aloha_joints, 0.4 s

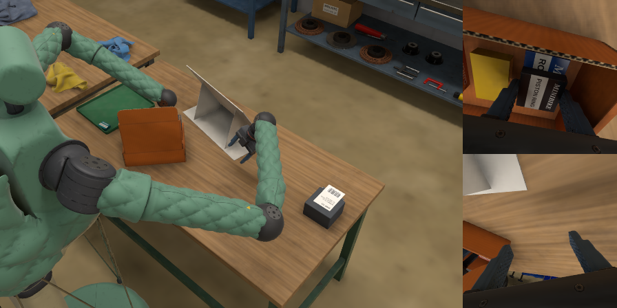R joints 55 41 -66 88 94 -85 48, 777 -173 895, -29 42 -86, -19 -91 -38, 80. L joints 82 40 -115 102 89 -58 108, 688 146 823, -14 -16 -98, 74 -67 0, 56. Torso joints 795. Base. Camera -255 -1037 2251, 53 46 -71, 66 -75 1
[1.440, 0.704, -2.006, 1.786, 1.557, -1.009, 1.892, 0.51, 0.961, 0.711, -1.151, 1.539, 1.646, -1.479, 0.832, 0.73, 0.795, 0.000, 0.000, 0.000]

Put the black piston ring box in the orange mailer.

[1.433, 0.702, -2.006, 1.781, 1.550, -1.004, 1.892, 0.42, 0.961, 0.711, -1.151, 1.538, 1.646, -1.479, 0.831, 0.73, 0.795, 0.000, 0.000, 0.000]
